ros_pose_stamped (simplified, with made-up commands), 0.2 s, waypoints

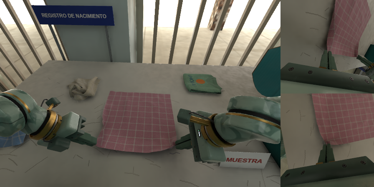R 415 -106 50, 21 37 -91, 97 0 22, 1. L 412 163 50, 18 -50 -84, 13 -84 53, 2. Base. Head 3 42. Camera 221 5 425, 74 4 -67, 5 -100 0
right_pose: {position: {x: 0.4152, y: -0.1057, z: 0.0497}, orientation: {x: -0.675, y: -0.705, z: -0.211, w: 0.054}}
right_gripper: {position: 0.0015}
left_pose: {position: {x: 0.4120, y: 0.1628, z: 0.0497}, orientation: {x: 0.956, y: 0.086, z: 0.072, w: 0.269}}
left_gripper: {position: 0.0015}
base: {forward: 0.0000, left: 0.0000, turn_left: 0.000}
head: {pan: 0.052, tilt: 0.734}

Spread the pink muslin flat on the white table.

right_pose: {position: {x: 0.3991, y: -0.1055, z: 0.0344}, orientation: {x: -0.678, y: -0.705, z: -0.198, w: 0.066}}
right_gripper: {position: 0.0004}
left_pose: {position: {x: 0.3960, y: 0.1629, z: 0.0333}, orientation: {x: 0.960, y: 0.073, z: 0.054, w: 0.266}}
left_gripper: {position: 0.0000}
base: {forward: 0.0000, left: 0.0001, turn_left: 0.000}
